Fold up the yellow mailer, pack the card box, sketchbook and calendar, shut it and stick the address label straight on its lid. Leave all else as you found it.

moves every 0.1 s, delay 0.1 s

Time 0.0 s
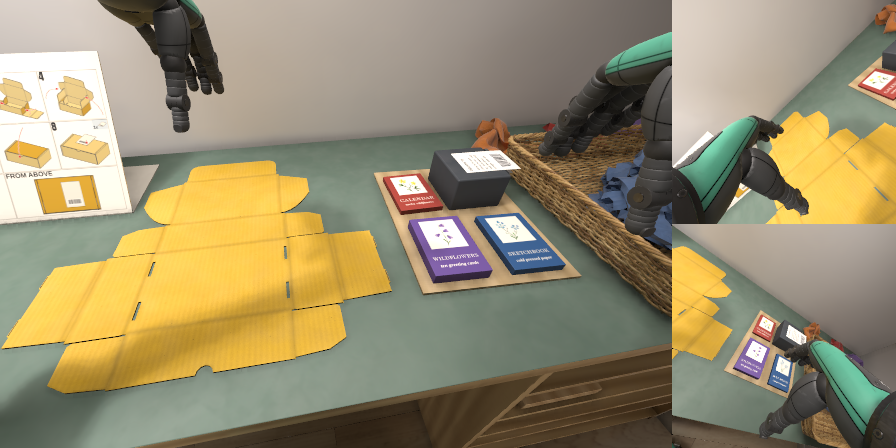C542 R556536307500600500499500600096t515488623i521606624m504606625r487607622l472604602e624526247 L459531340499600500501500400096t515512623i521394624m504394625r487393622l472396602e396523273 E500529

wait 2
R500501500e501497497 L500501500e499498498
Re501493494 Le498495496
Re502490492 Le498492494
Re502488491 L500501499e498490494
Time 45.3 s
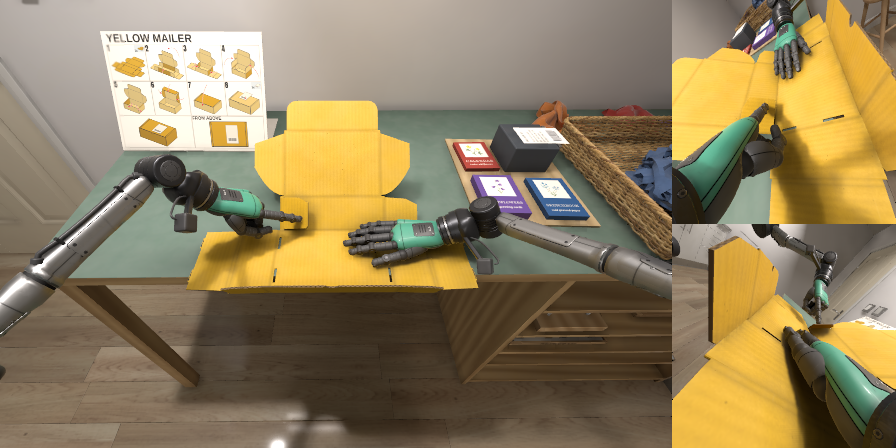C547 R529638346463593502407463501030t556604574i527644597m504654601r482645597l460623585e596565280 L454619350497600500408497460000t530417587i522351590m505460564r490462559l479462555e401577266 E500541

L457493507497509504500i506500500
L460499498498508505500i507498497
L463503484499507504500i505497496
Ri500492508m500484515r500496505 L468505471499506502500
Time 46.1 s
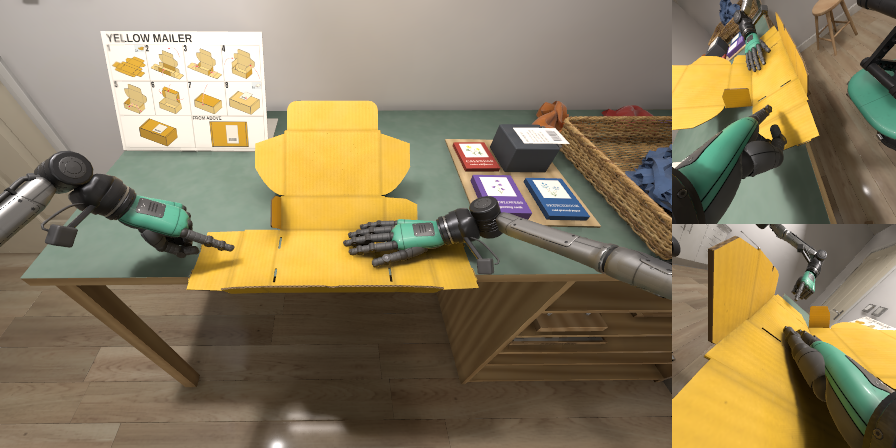C547 R529638346463593502407463501029t556604574i527644597m504654601r482645597l460623585e596565281 L424617337492600499402492480000t530417587i527354595m505460564r490462559l479462555e386569253 E500541

Rr500496504 L501507455499506500500i500502502e478474466
L511508457499505500500i500503503e482473472
L521511466499504500500
Ri501492508 L534514483499502499500
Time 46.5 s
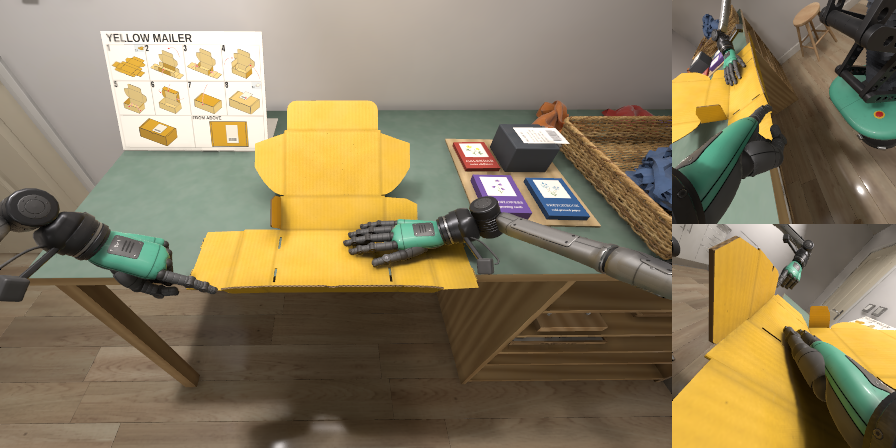C547 R529638346463593502407463501030t556604574i527644597m504654601r482645597l460623585e596565281 L422620316491600500401491489000t530417587i527356595m505460564r490462559l479462555e377558239 E500541

Rm501483516l500499500 L534510501499501499500
L517499518499502500500
Rr501496505 L501490528500503500500
L499488531500503499500
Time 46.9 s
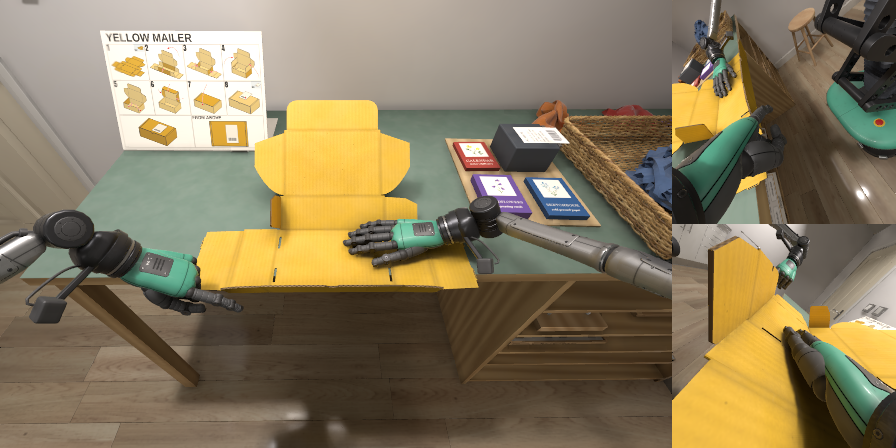C547 R529638346463593502407463501029t556604574i527643597m504654601r482645597l460623585e596565281 L433623313491600500401491492000t530417587i527357596m505460564r490462559l479462555e380564240 E500541

Rl499501500 L505489531i499500500
Rr500497504l499501499 L514491529500502499500i498501502
Rr500497503l500500501 L521493525500503499500i497502503
L526497520500503498500
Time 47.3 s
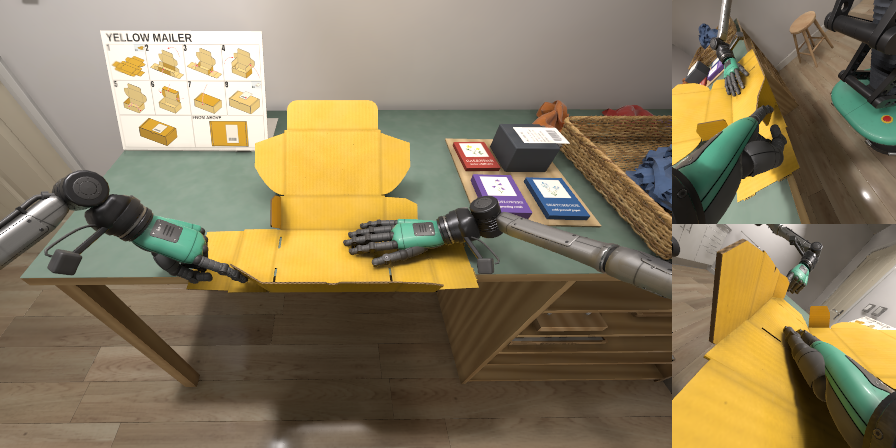C547 R529638346463593502407463501029t556604574i527643597m505654602r483645598l460623584e597565280 L435618327492600500400492497000t530417587i527358598m505460564r490462559l479462555e386570251 E500541

Rr500496504 L529501515500504497500i497498499
Ri500493507r500497503 L531505508500505498500i497495494
Rm500483515l500500499 L532508500500505499500i499494492
Rl500501499 L530510493500506499500i501496495
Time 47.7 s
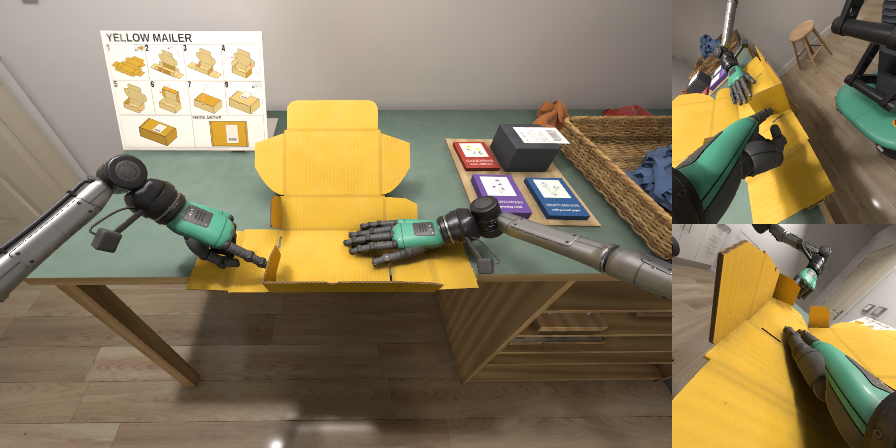C547 R529638346463593502407463501029t556604574i527643597m505653602r483644599l460623585e597565280 L447617333495600500400495503000t530417587i525358599m505460564r490462559l479462555e394575260 E500541

Rr500497502 L524511490500505499500i504496495
Rr500498502l500499500 L513507494500503500500i507497495
Rr500498501l500499501 L503502499500501500500i508497495
Rr500498501 Li508497495
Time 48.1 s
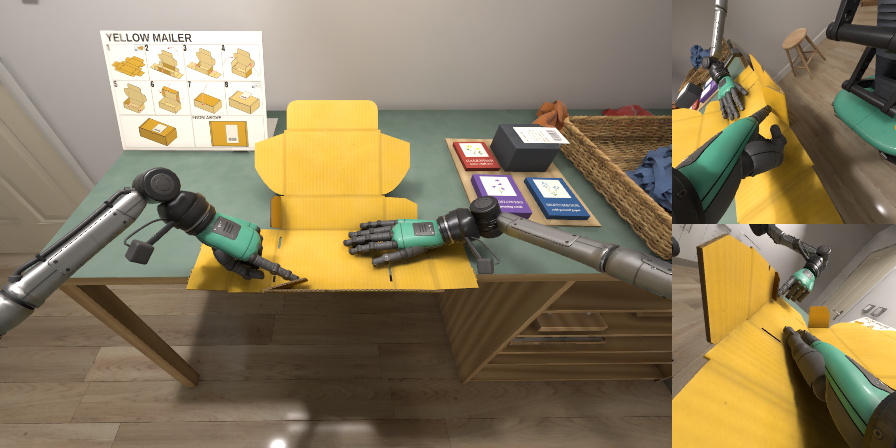C547 R529638346463593502407463501029t556604574i527643597m505653602r483644599l460624585e597565280 L457621329496600500401496510000t530417587i527354594m505460564r490462559l479462555e398578261 E500541

Rr499499500 Li504497495
Ri500494506r499500498 L499500502i499497495
Rr499501497 L487495506500497499500i493497496
Rr499501496 L472489512500494499500i490502502
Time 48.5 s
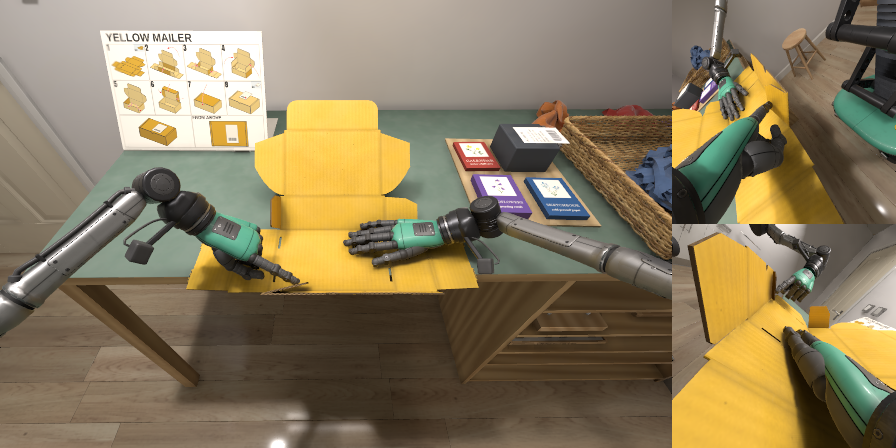C547 R529638346463593502407463501029t556604574i527643597m505653602r483644598l460623585e597565280 L457621329496600500401496510000t530417587i533352591m505460564r490462559l479462555e397578261 E500541

Ri500494507m500483515r499502496 L462489508500493501500i489507509
Rr499502495 L459491499500493504500i497507509
Rr500500498 L460495489500491503500i503504505
Rr501498503 L461499484500490500500i506500501
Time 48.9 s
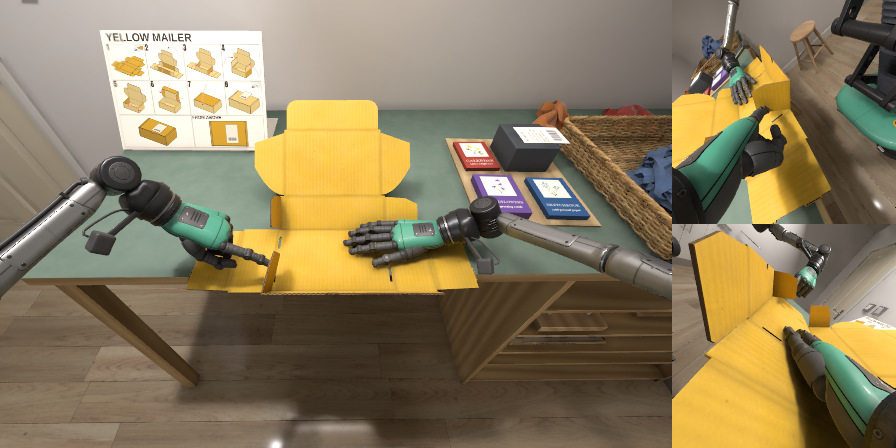C548 R529638346463593502407463501030t556604574i527644596m504654600r481647594l460624584e596565280 L442616331495600501400495500000t530417587i520356596m505460564r490462559l479462555e391573257 E500541

Rm500482517r501500502 L463502483500488496500e475479466
Ri500492508r500500502 L466503486500487493500
Rm500481517r500499502 L471505485501486491500i501500499
Ri500493508 L478508483502487491500i501499498
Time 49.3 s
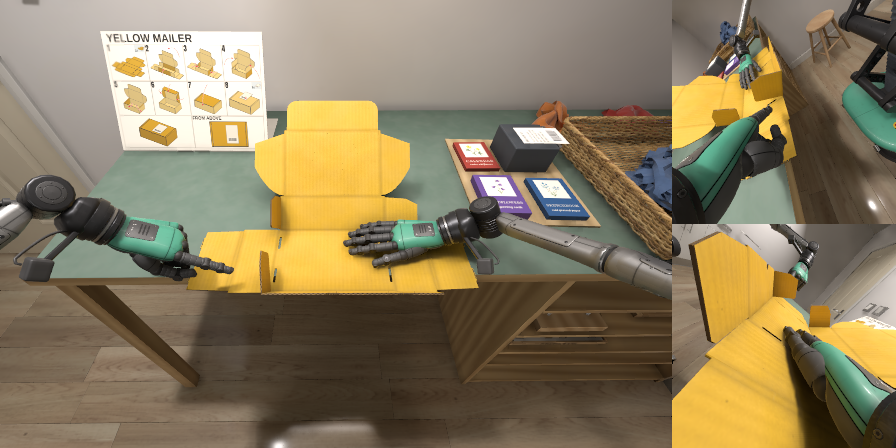C547 R529638346463593502407463501030t556604574i527644596m504654601r482647595l460624584e596565281 L426617324500600501402500483000t530417587i526356597m505460564r490462559l479462555e381565243 E500541

Ri500492508r500498502l500499501 L486510482503489492500i500500499e485470472
Ri500492508m500481517r500498502 L494511483503490492500e488469478
Ri500493508l500499501 L498512483502491492500i500501501e495485479
Ri500492508m501481517r501498502l500499501 L499514480503491492500e504511466
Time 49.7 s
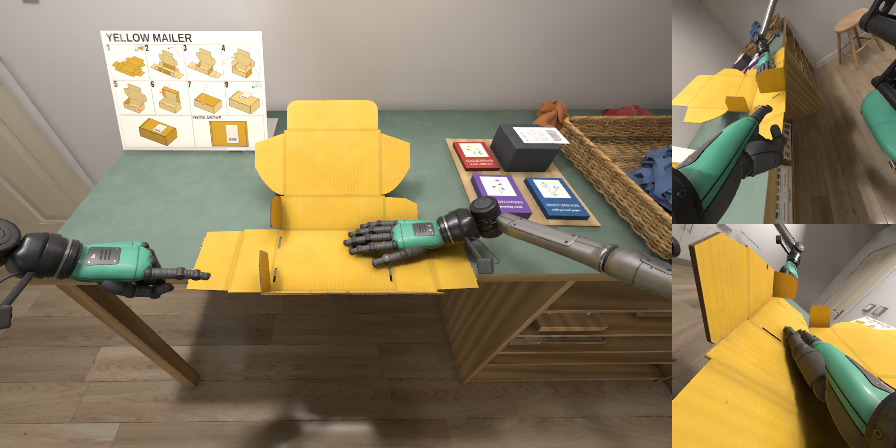C547 R529638346463593502407463501030t556604574i526644596m504654601r482646596l460623585e596565281 L420620316512599507407514465000t530417587i527356596m505460564r490462559l479462555e374552230 E500541

L497516476504489491500e513530453
Rr500498503 L494517473504488490500e518530449
Rm500480517r500498503 L494515475504488490500
Rl499499501 L497510484502492494500
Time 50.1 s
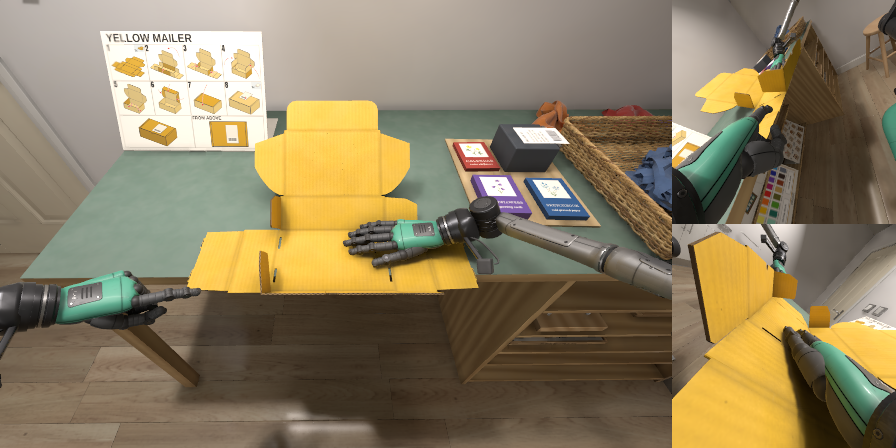C547 R529638346463593502407463501030t556604574i527644597m504654601r482645596l460623585e596565281 L419626307524596516417529453000t530417587i527357596m505460564r490462559l479462555e379561212 E500541

Rm501480517 L499505495
Rm501481517
hold
L501502501500500500500
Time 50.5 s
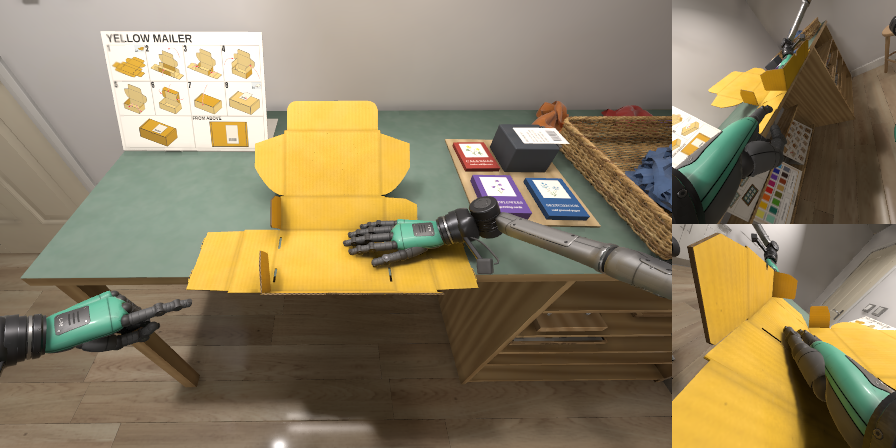C547 R529638346463593502407463501029t556604574i527643597m504653602r482645597l460623585e596565281 L418629302528594520422534447000t530417587i527357597m505460564r490462559l479462555e383565205 E500541

Rr501498503 L504513500502496497500
L507527498505492494500
Rr501498502 L509534497506490492500
L509534499506490492500e528530488
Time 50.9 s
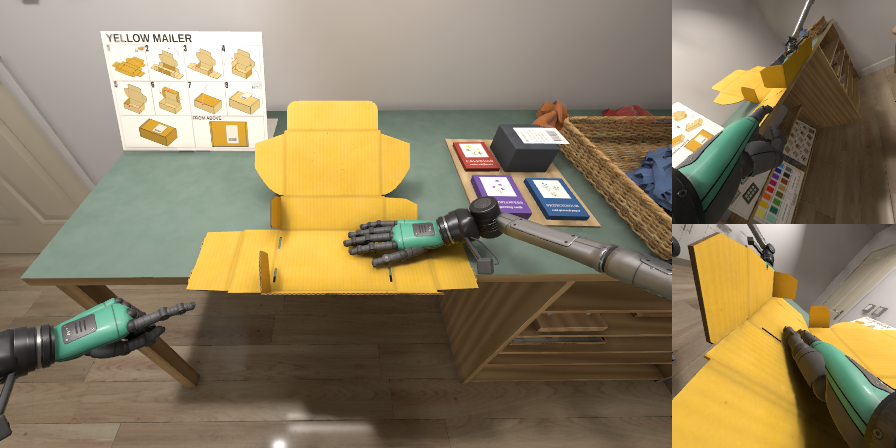C547 R529638346463593502407463501029t556604574i527643597m504654602r482645597l460623585e596565280 L419634302531592525427540445000t530417587i527357597m505460564r490462559l479462555e387570202 E500541

Rr500497503 L508526510504492495500
L507516522503495497500
Ri501493507m501481517r500499501 L505506532
Rl501500500 L504499534
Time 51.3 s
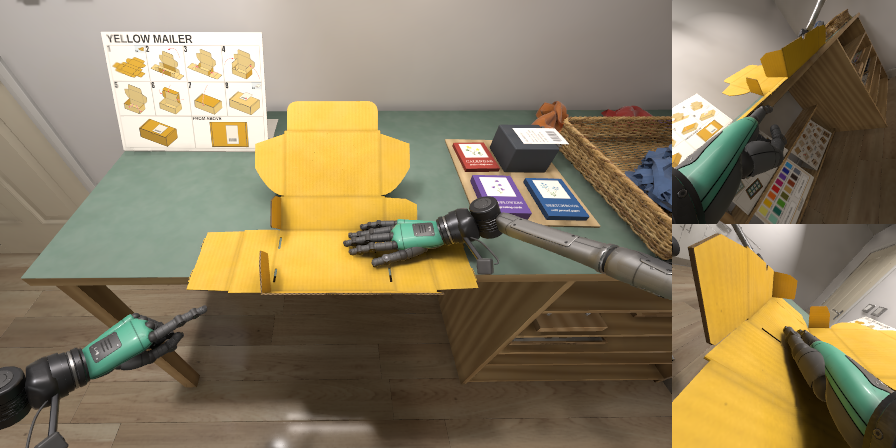C547 R529638347463593502407463501029t556604574i527643597m504653602r482644599l460622586e596565281 L423645306536587535437550440000t530417587i527357597m505460564r490463559l479462555e396581203 E500541

Rr500499500 L501487524
Rr500499500 L499474511500501500500e486487505
Ri500494507r500499500l499500500 L498470511500506501500
Rm500481516r500499499 L498472518499512501500
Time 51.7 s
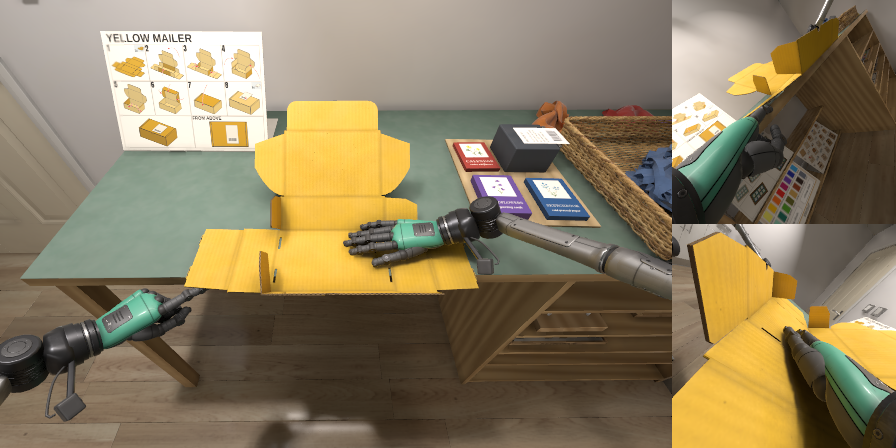C547 R529638346463593502407463501029t556604574i527643597m505653602r483644598l461622585e596565280 L424640316536586535437550440000t530417587i527357597m505460564r490463559l479462555e393581209 E500541

Rr500500498 L499475524498515501500i499501501
Ri500494506r500501497 L501475526498515502500i499501502
Ri500493507r500499499 L505474523497515505500i498502502
Ri500493507r499500500 L508473520497515506500i499500501
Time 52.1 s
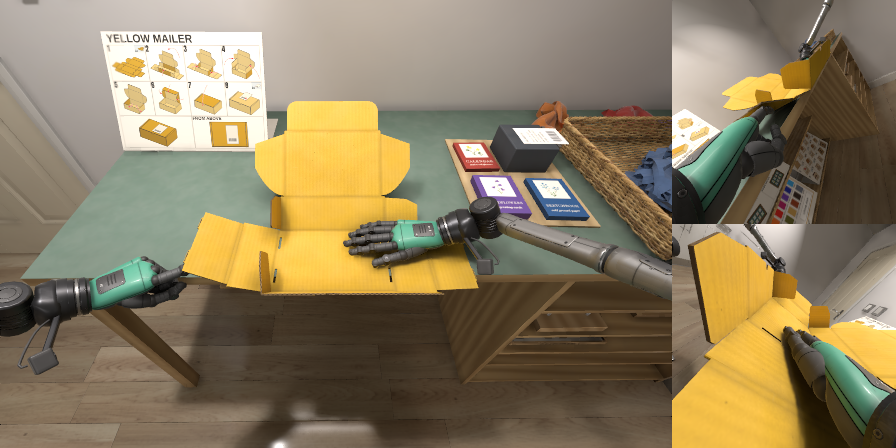C547 R529638346463593502407463501030t556604574i527644597m504654601r483645596l460623585e596565280 L424629324540588526425548453000t530417587i526359599m505460564r490463559l479462555e387577223 E500541

Rr500500502 L510473519497515507500i500496496
L511474518497515508500i501493492
Rr500499502 L514474517497514508500i502496494
Rr500499501 L517475516497514508500i502496495
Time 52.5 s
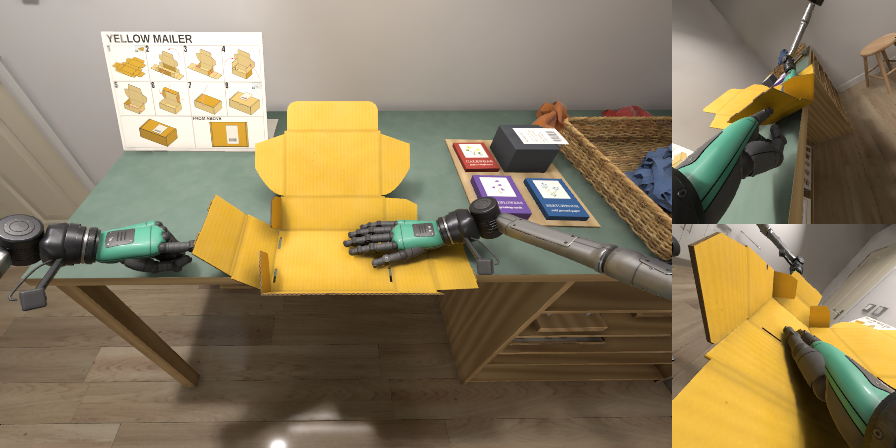C547 R529638346463593502407463501030t556604574i527644596m504654601r482646596l460623585e596565281 L427617332535593513412537471000t530417587i526358599m505460564r490463559l479462555e385573239 E500541

Rm501480518r500499501 L522477514497513508500i502496495
Rr500499501 L526479512498511508500i501496495
L528480510499510508500i500496495
Ri500493508r500498502 L527482509499509508500i499496495
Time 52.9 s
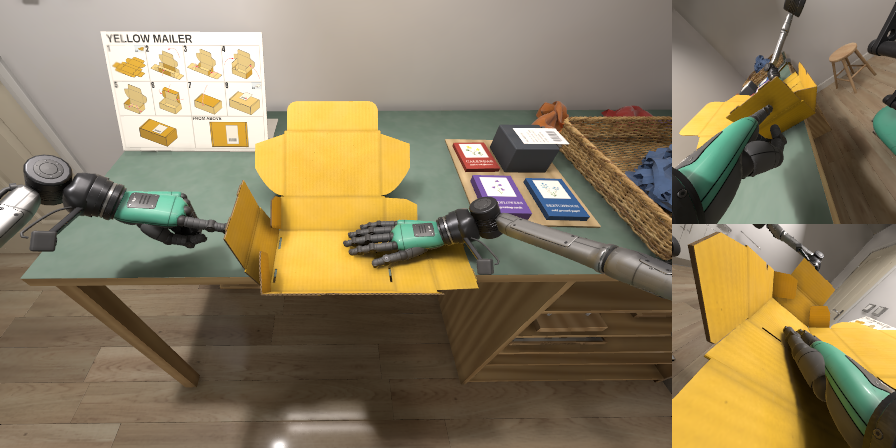C547 R529638346463593502407463501030t556604574i527644596m504654601r482646596l460623585e596565280 L436607337524597504404525488000t530417587i528355595m505460564r490463559l479462555e388572254 E500541

L518488506499506505500i498496495
L507496503i498497495
Ri500494506 L501500502i498498496
Rm501479518 Li500497495
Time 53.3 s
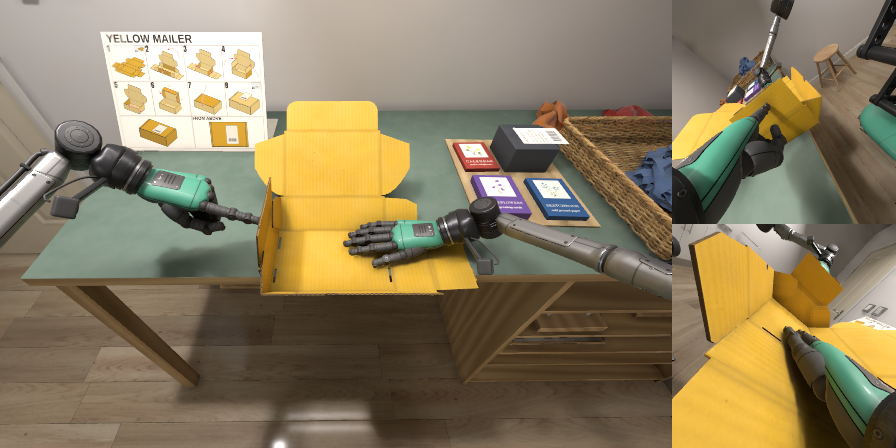C547 R529638346463593502407463501030t556604574i527644597m504654601r482646596l460623585e596565280 L443602339517599501401517496000t530417587i526352591m505460564r490463559l479462555e392571261 E500541

Rr500498503 L498502501i501497495
Ri500493508 L485508498500495498500i503497495
L469514494501490495500i504497495
Ri500492508 L460517491501489495500i504498496e481495470
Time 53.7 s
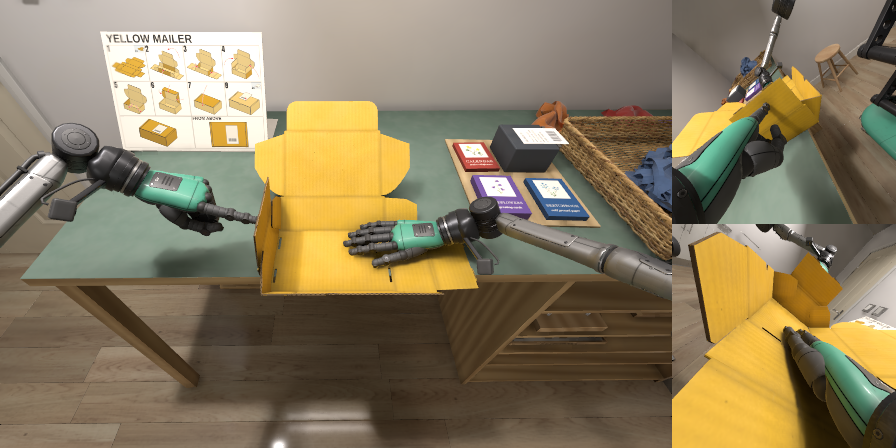C547 R529638346463593502407463501030t556604574i527644596m504654602r482646597l460623585e596565280 L442602339518598501402518496000t530417587i526351589m505460564r490463559l479462555e391571259 E500541

L458516491500491497500i503499499e483492474
L459512493500492499500i500504505
Ri500493507r500497502 L459508494499493501500i497506509
L461498495498495505500i497503505
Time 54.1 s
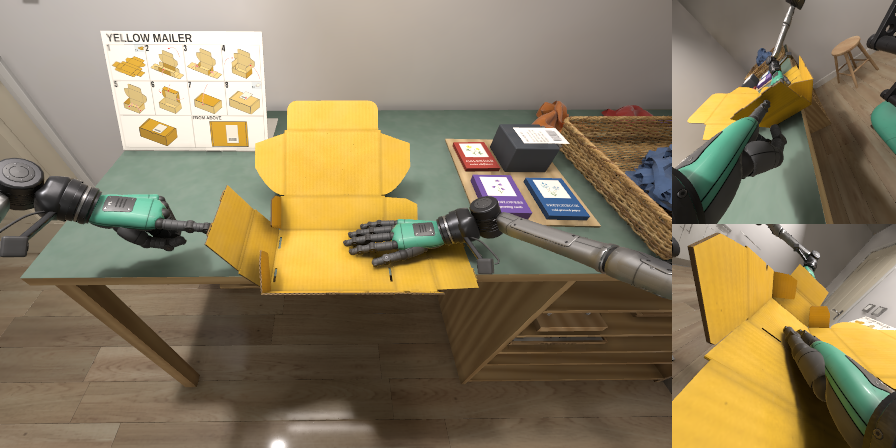C547 R529638346463593502407463501029t556604574i527643597m504653602r482645597l460623585e596565281 L423609334523597506405524480000t530417587i530350589m505460564r490463559l479462555e384568247 E500541

Rr500498501 L465486496498496508500i498499499
Rr500497503 L482472499497497510500
Rr500499501 L500463500496499512500i500500499
L510458501496500513500i500501501
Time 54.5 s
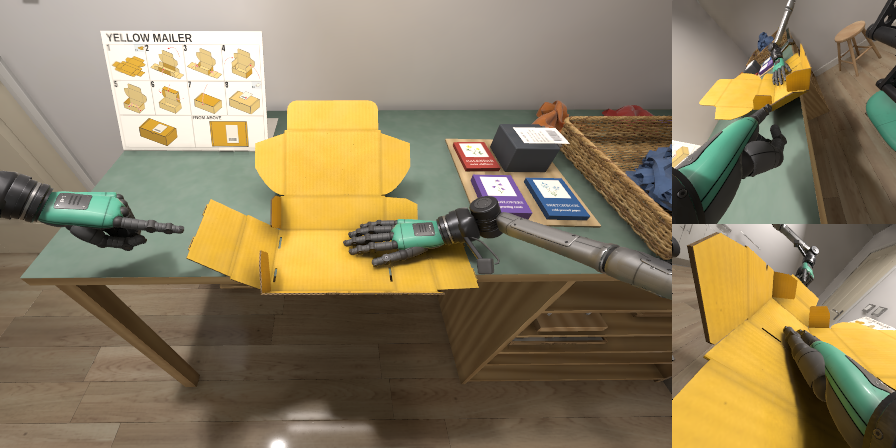C547 R529638346463593502407463501029t556604574i527643597m504653602r482645597l460623585e597565280 L409605332515599505405516473000t530417587i527354594m505460564r490463559l479462555e379561244 E500541

L513459501496500512500i500502502
Ri500493507 L509473501498500508500i500502503
L504491501499500503500
L500500502
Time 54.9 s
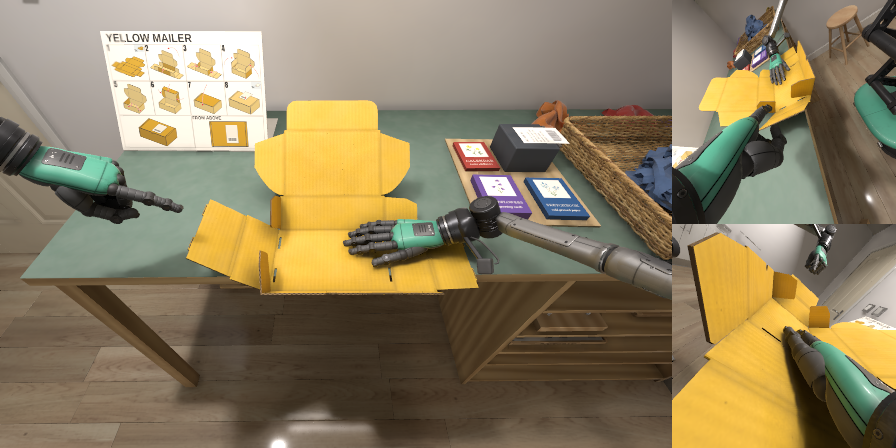C547 R529638346463593502407463501029t556604574i527643597m504653602r482645597l460623585e596565280 L412587331497600500404497472000t530417587i527355595m505460564r490463559l479462555e378556248 E500541

hold
Lt499512515i498514513m500502513r500503512l501503509
Rr501499502 Lt491554536i494556528m500481550r498486549l500496537
Lt487574535i495544525m499451559r496454561l496471553
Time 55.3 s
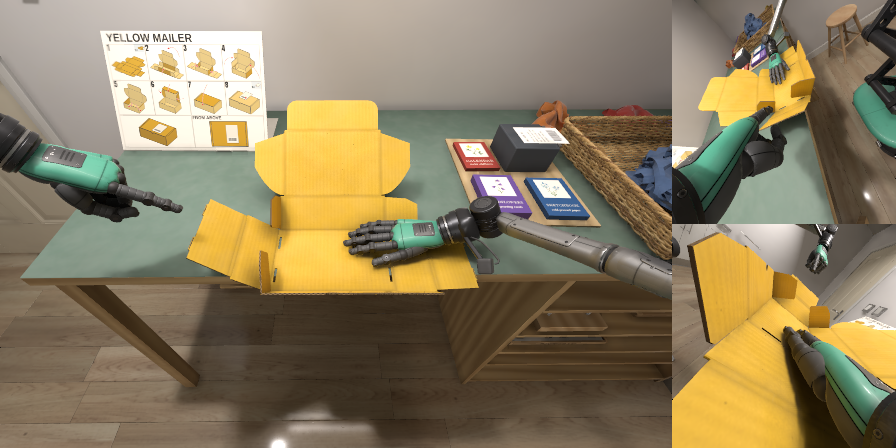C547 R529638346463593502407463501029t556604574i527643597m504653602r482645597l460623585e596565280 L412587331496600499404496472000t530419590i527359600m505461566r490464561l479463556e378556248 E500541

Ri500494507r501499503 Lt488567521i497526511r494442545l488445542
Rr500498503 Lt492542505i499501502m499458514r499450516l493443515
Lt497526499i499496501m500479502r501470502l501459494
Ri500494506r500499502 Lt498517498i499496501m500483500r502485500l502482493
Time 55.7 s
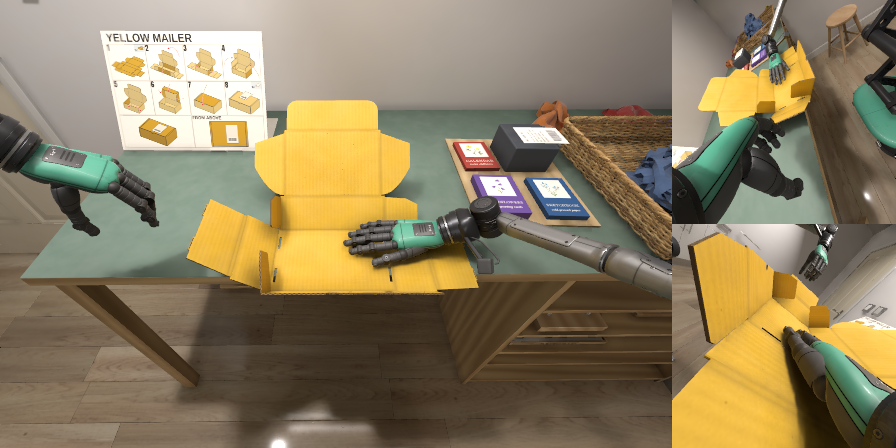C547 R529638346463593502407463501029t556604574i527644597m504653602r483645597l460623585e596565280 L412587331496600499404496472072t517494625i522401624m504413625r486411622l470415611e378556248 E500541

Ri500495505 Lm500488500r501492499
Rr500498502 Lt499506498i500497499r500495499l501495497
Ri500494506m500479517r500497503 Ll500497498
R503512498r500498502 L506500503500501500500t500491501i500503500m500505499r500505500l500504502
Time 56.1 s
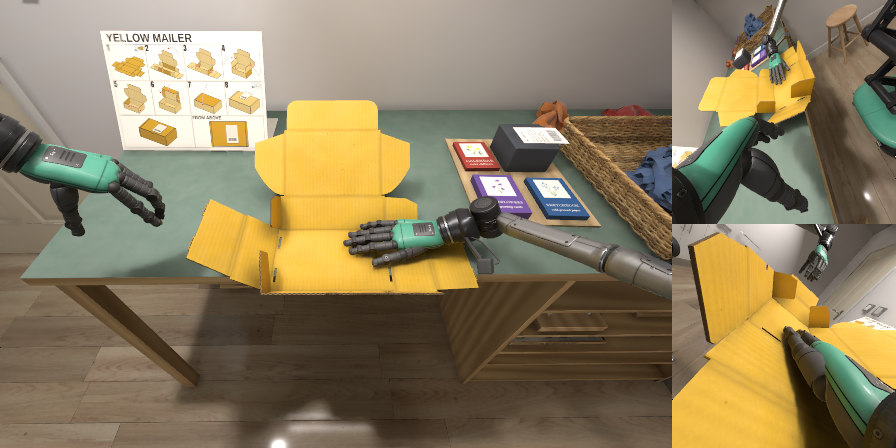C547 R529638346463593502407463501029t556604574i527644597m504653602r483645598l460623585e596565280 L412587331497600499404496472096t515511623i521398625m504395626r488395622l472398604e378556248 E500541

R503510498i500494506 L519500506500503498500i500511501m500511500r500512500
R504507498m501480517 L530499508500505497500t500490501i500511500m500511499r500512500l500505503
R504505498m501481516 L534498509500506497500t500494500i500507499m500505500r500504500l500504502
R504503498m501482515r500500499 L533498509500507498500t500496500i500500499m500504500r500503500
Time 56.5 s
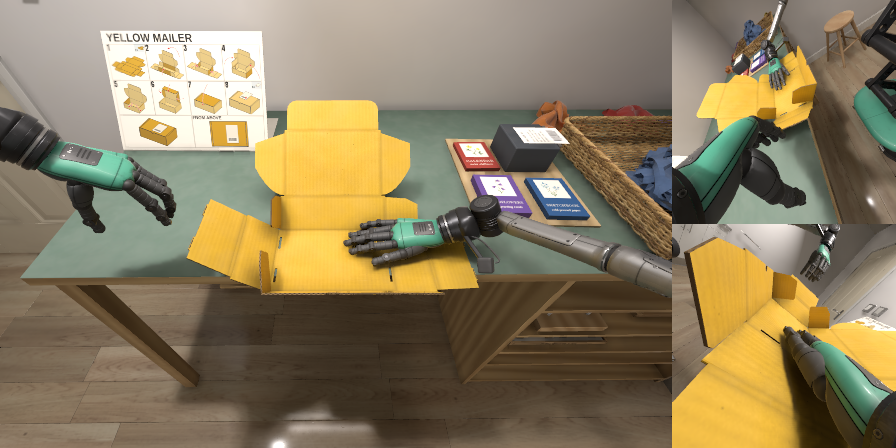C547 R529637346464593502407464501027t556604574i527641599m504651604r482643600l460623585e597564280 L420587333499600500403499476082t515502624i521407626m504404625r488404622l472404606e381558252 E500541

R504501498r500501498 L533499508501507498500t500496500i501500500
R503500499r500501497 L533499508501506497500t500499500e512506517
R503499499i500499501m501485512r500502496 L533498508500506497500i500501500r500501500
R502497499 L532498508500506497500
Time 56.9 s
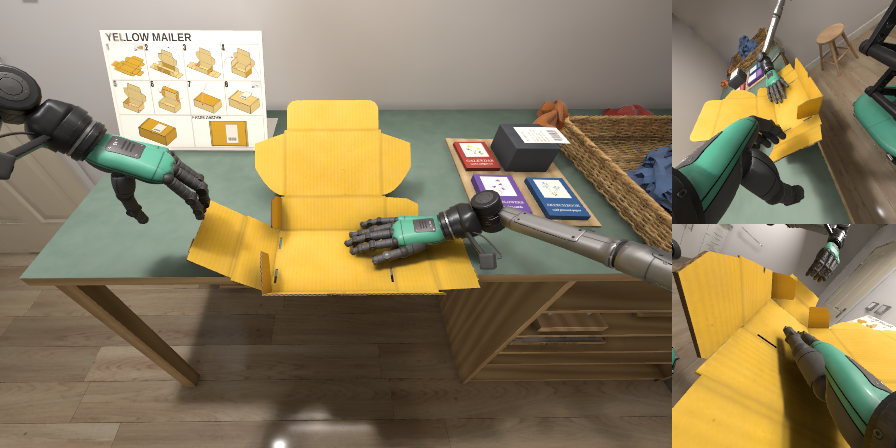C548 R529635346466594501406466502024t556604574i527638602m504648607r483641602l460623585e598562280 L434586336502600500401502486075t515497624i521408625m504408625r488407622l472406608e386562260 E500541

R502496499i500505495 L533499508500506497500
R502495499m500491507r500504496 L533498508501506497500
R502495499m500494505 L532498508501506497500
R509491500500500497500i500502498m500496503 L536500506500504498500
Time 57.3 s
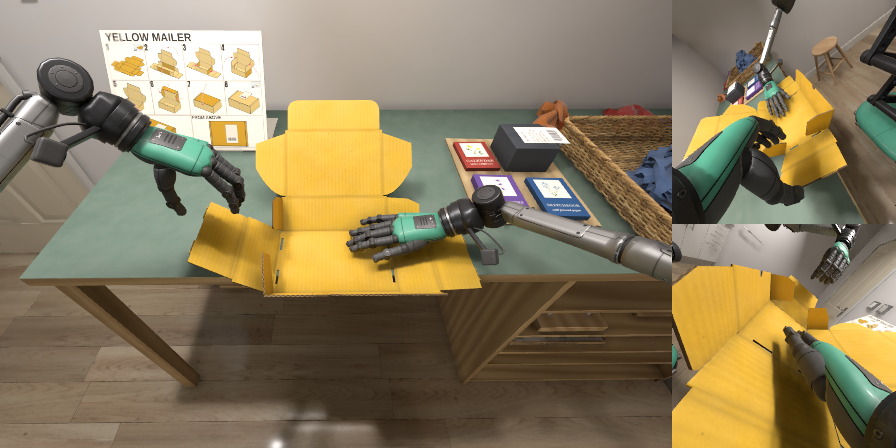C548 R530633345468595501405468502022t556604574i527642599m505641613r483641602l460623585e600560280 L448585340506600500400506496075t515498624i521408625m504408625r488407622l472406608e394565268 E500541

R525485501500500496500m500502499r499504495 L545503503500502501500
R537481501499501495500m500508493r500502497 L551505500501501503500
R542481501499502495500m500513489r500502497 L554505499501500503500
R542483500499503494500m500511489r500502497 L553508499501500503500
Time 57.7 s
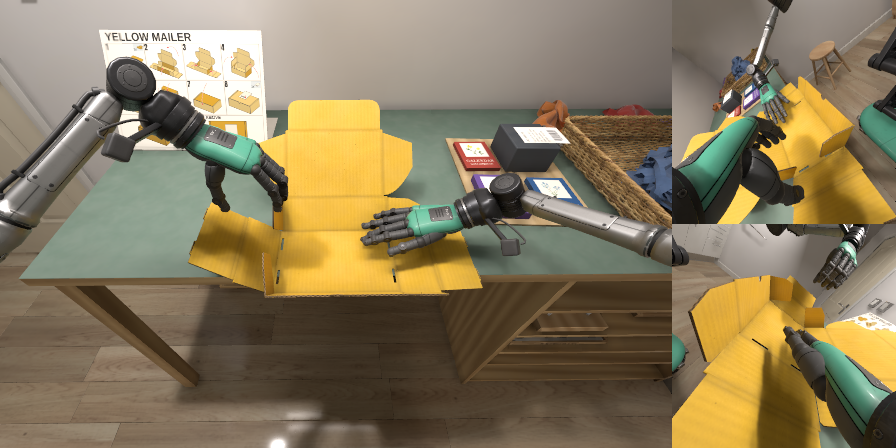C548 R539627346473596501404473502024t556604574i527644597m505642613r482645598l460623585e605556277 L467586341505600500400505500075t515498624i521408625m504408625r488407622l472407608e403568276 E500541

R542485501499504493500r500503497 L550513499500500503500
R542488502499506492500e514483489 L542523499500500502500
R543490502499507492500e513484489 L528537500501500501500
R543491502499507492500e511487489 L515548499
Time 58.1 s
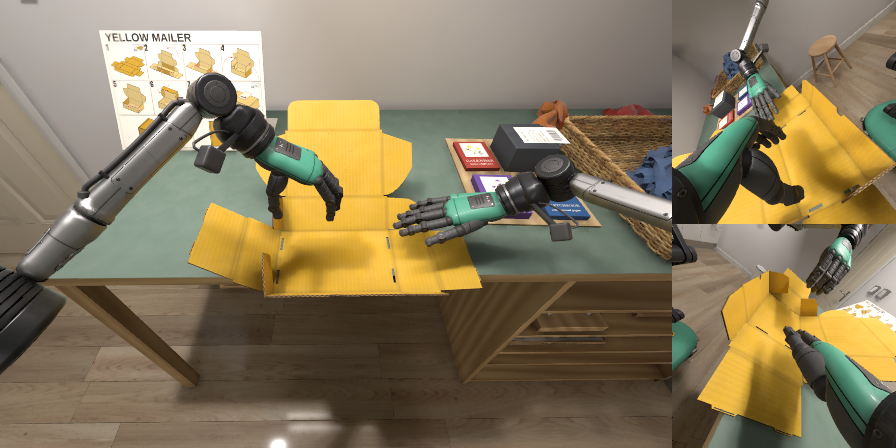C548 R558621346482598501402482509029t556604574i527644597m505653603r483646597l460623585e611550272 L488593341500600499400500500075t515498624i521408625m504408625r488407622l472407608e414570282 E500541

R543492501498508491500r500499500e510489490 L507552499
R535493502499506492500r500499501 L504542500
R518496501499503496500 L501522500
L500505500
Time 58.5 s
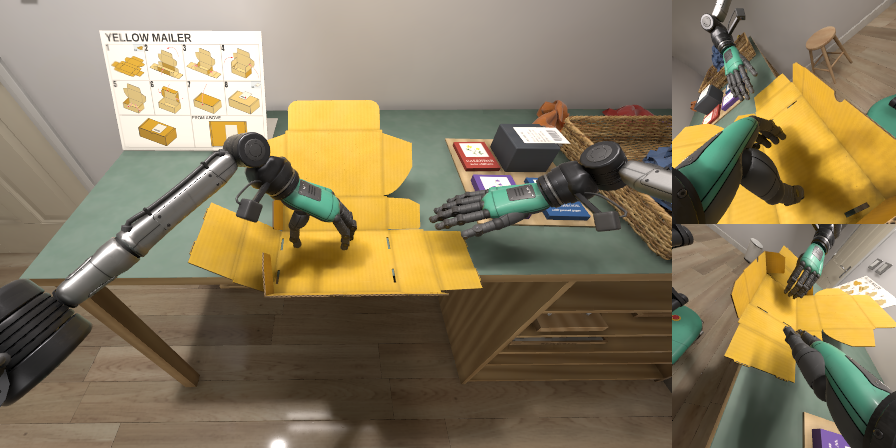C548 R576617347494600501402494520029t556604574i527644597m505653602r483645597l460623585e616545268 L493612341500600500400500500075t515498624i521408625m504408625r488407622l472407608e418577279 E500541

R500500500
hold
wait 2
L500499499
L500499498
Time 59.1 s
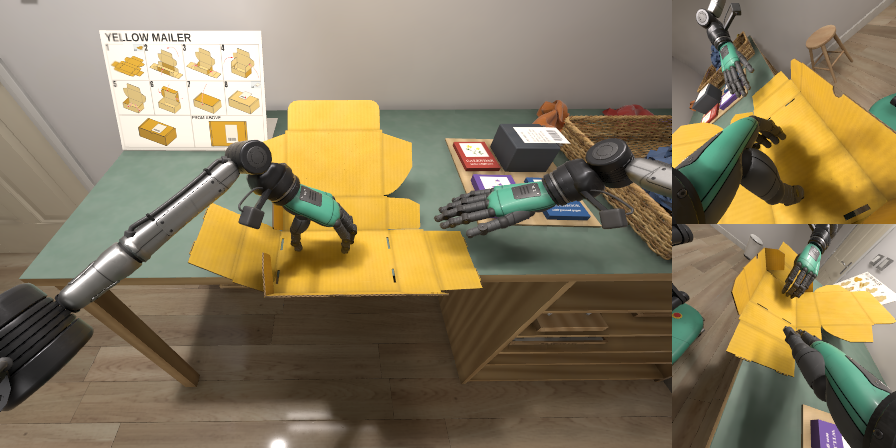C548 R577617347495600500402495520029t556604574i527644597m505653602r483645597l460623585e616545267 L493614341500600500400500500075t515498624i521408625m504408625r488407622l472407608e418577279 E500541

hold
hold
Rt503498500m500495505r500496504l501498503
Rt502495503m499489511r502490510l503497504
Rt502495503m499489510r503490510l505498504
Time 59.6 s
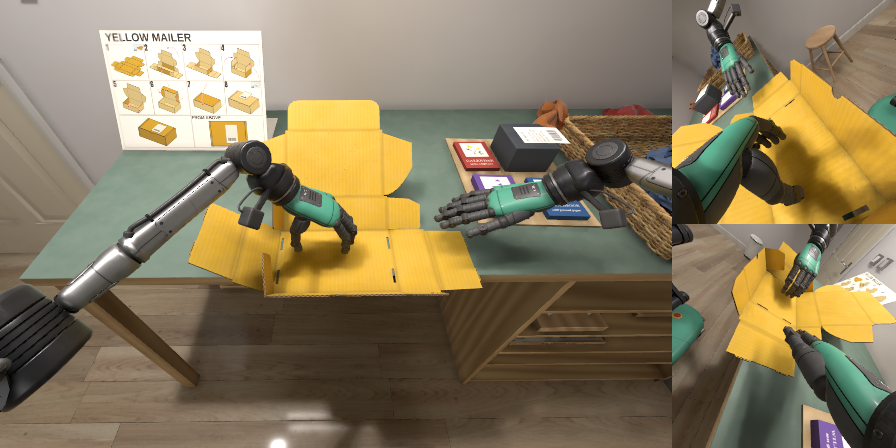C548 R577617347495600501402495520029t556604574i527644597m505653602r483645597l460623585e616545267 L493614341500600500400500500075t515498624i521408625m504408625r488407622l472407608e418577279 E500541

Rt502494501m499488510r502489509l502497504
Rt502495499m499487509r500488509l498491508
Rt502495498m498487508r497488508l494490508
Rt501494498m498487507r494487507l494489508
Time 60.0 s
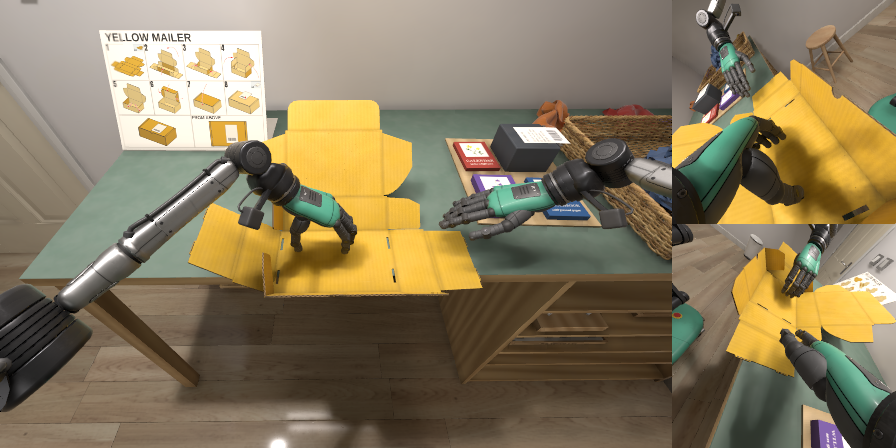C548 R577617347495600501402495520028t558598577i527644597m504639615r485632609l464619591e616545267 L493614341500600500400500500075t515498624i521408625m504408625r488407622l472407608e418577279 E500541

Rt501493498m500486506r495486507l495489507
Rt497495499m502486506r498486506l495488506
Rt495496500m502486505r501486505l496488506
Rt494498500m501486504r502486504l499488505
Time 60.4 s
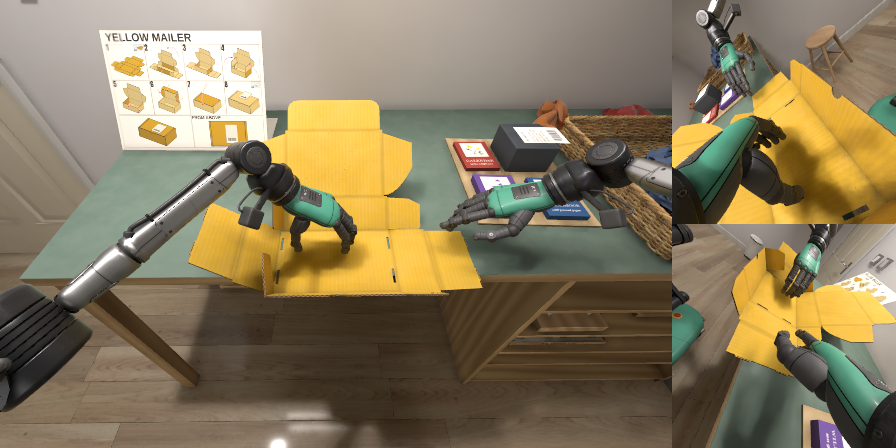C548 R577617347495600500402495520026t558590574i527644597m503619626r479613620l455602602e616545267 L493614341500600500400500500075t515498624i521408625m504408625r488407622l472407608e418577279 E500541

Rt495498502m500485503r502486503l501489504
Rt496498503m500485502r502486502l503489504
Rt497498504m500485501r502486502l503489503 L500505499
Rm500485501r502486501l504489502 L501510499500499500500
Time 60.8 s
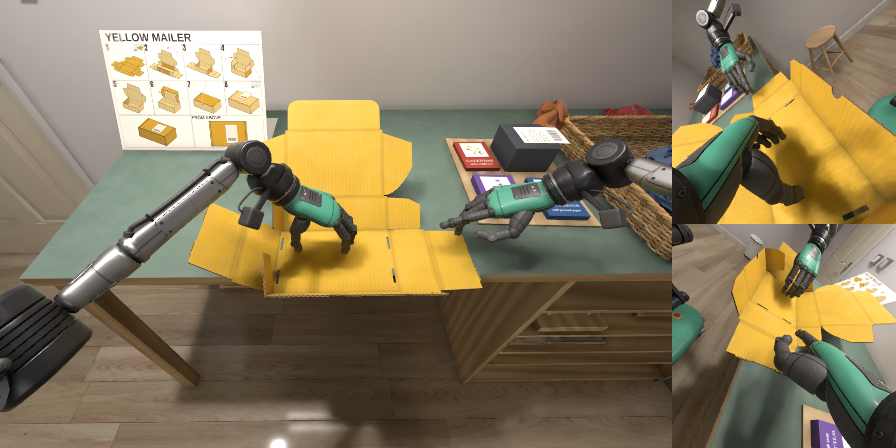C548 R577617347495600500402495520019t551587576i527644597m504600630r482595624l455588608e616545267 L493614341500600500400500500075t515498624i521408625m504408625r488407622l472407608e418577279 E500541

Rt499499502m500486500r502486500l504489502 L502512499
Rt499499501m500486499r502486499l504489501 L503512499
Rt499499501m501486498r502486498l504489500 L503512498
Rt499499501m501486497r502487498l505490500 L502511498
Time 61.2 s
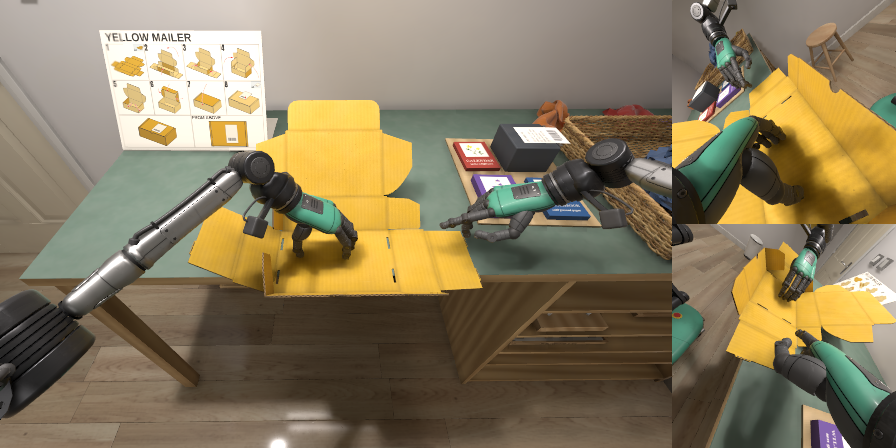C548 R577617347495600500402495520012t549586579i527644597m504582630r484577625l459574611e616545267 L494618341500600500400500499075t515498624i521408625m504408625r488407622l472407608e418579278 E500541

Rt499500502m500486497r502487497l504490499 L501510498
Rt499500501m500487496r502487496l503490498 L500510499499500501500
Rt499500501m500487495r502488495l503490498
Rm500487494r501488495l502491497 Li501499500m500497501
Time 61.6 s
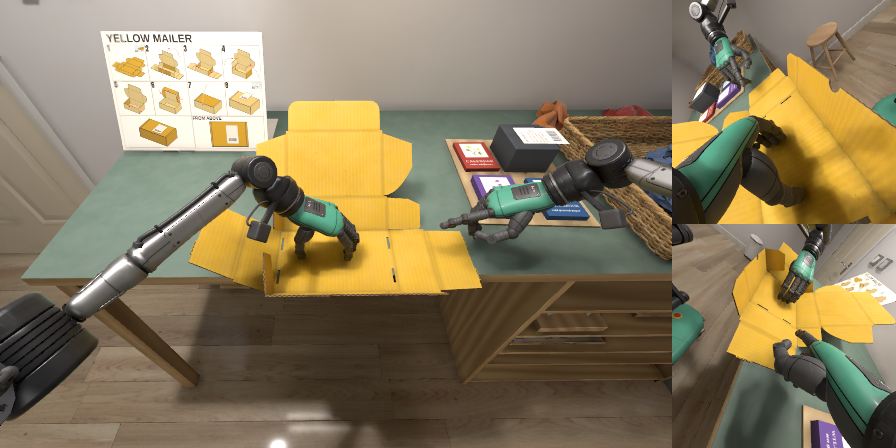C547 R577617348495600501402495520005t548585581i527644597m504566627r487563622l464562610e616545268 L495619341501600501400501499075t515499624i521409625m504410625r488407622l472407608e419580278 E500541

R500500504m500488494r501488494l502491496 Lt500498501i501498500m500496501
R502500517499503496500t499500500m500488493r501489493l502491496
R504501531498505492500m501489492r502489493l503492496 Lm500495501
R504502538497506490500t500500499m501490492r502490492l504492495
